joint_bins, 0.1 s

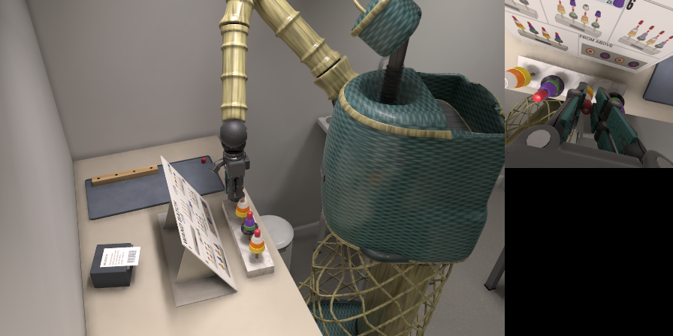R joints 136 22 38 138 -76 -41 75, 473 -72 1065, 1 0 -100, 25 -97 0, 18. Torso joints 767. Base. Camera 453 1080 2058, -3 -79 -61, -100 3 1

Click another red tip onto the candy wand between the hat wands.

128 127 129 128 128 127 129 0 128 128 128 128
